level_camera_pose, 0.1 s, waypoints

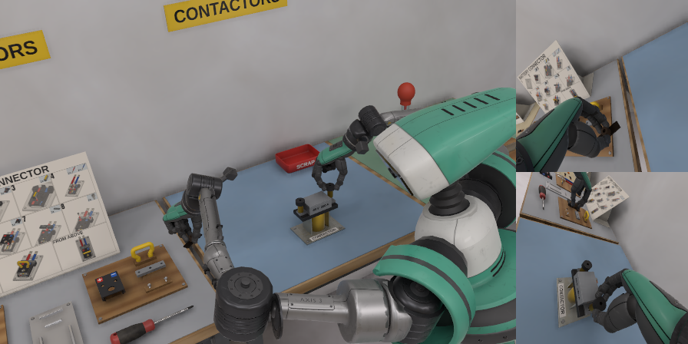R 132 767 1185, -2 100 0, -97 -2 23, 18, tips 15 30 124, 23 62 125, 6 64 125, -10 43 56, -22 42 51. L -240 774 1008, 0 100 0, 77 0 -64, 8, tips 15 -35 124, 23 -58 125, 6 -56 125, -10 -43 56, -22 -42 51. Base. Camera 896, -5 51 86, 100 9 0
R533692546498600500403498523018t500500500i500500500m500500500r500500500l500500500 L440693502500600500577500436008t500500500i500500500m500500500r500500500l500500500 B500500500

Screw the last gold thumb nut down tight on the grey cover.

R533694546498600499401498512003t501513497i499493498m500494498l501499501 L440693502501600500577499436000t501489497i499507497m500505497
